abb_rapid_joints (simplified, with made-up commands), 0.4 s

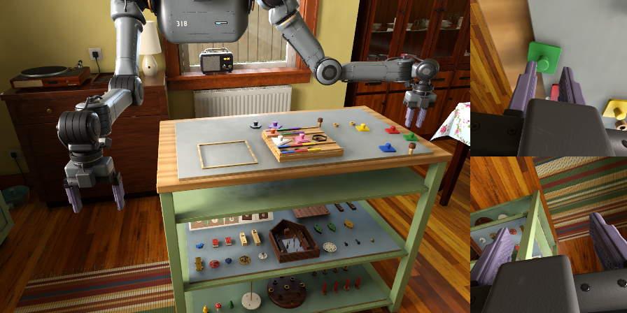R joints 30 2 3 69 0 -98 -3, 596 -277 76, 0 0 -100, 0 -100 0, 94. L joints 8 33 81 63 -31 -98 -64, 166 801 82, 0 0 -100, -21 -98 0, 30. Torso joints 580. Base. Camera 1278 12 542, -89 7 -45, 8 100 -1
T_ROB_R: MoveAbsJ [29.7,1.5,2.8,68.6,-0.2,-98.3,-2.9], v10, fine, tool0;
T_ROB_R: g_MoveTo 94.0;
T_ROB_L: MoveAbsJ [8.4,33.0,81.5,62.9,-30.6,-97.5,-64.3], v10, fine, tool0;
T_ROB_L: g_MoveTo 29.7;
Set_torso [579.6];
Set_base [0.0,0.0,0.0];

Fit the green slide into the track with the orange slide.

T_ROB_R: MoveAbsJ [29.7,1.6,2.8,68.5,-0.3,-98.2,-3.0], v10, fine, tool0;
T_ROB_L: MoveAbsJ [7.1,35.0,81.1,58.0,-30.0,-94.0,-65.2], v50, fine, tool0;
Set_base [-0.1,0.0,0.0];
